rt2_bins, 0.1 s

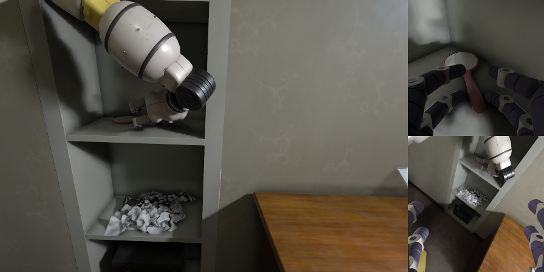R 437 25 1227, 10 86 -49, 93 9 35, 202, tips 29 -117 235, 29 116 235, -29 116 235, -29 -116 235. L 586 827 985, -20 90 -38, 98 22 0, 40, tips 29 33 235, 29 -33 234, -29 -33 234, -29 33 235. Camera 424 17 1165, 43 85 -31, 89 -45 3

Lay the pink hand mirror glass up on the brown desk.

0 128 128 128 128 128 128 0 128 128 128 128 128 128 128 128 128 128 128 128 128 128 128 128 128 128 210 128 125 128 128 131 128 128 131 129 128 123 129
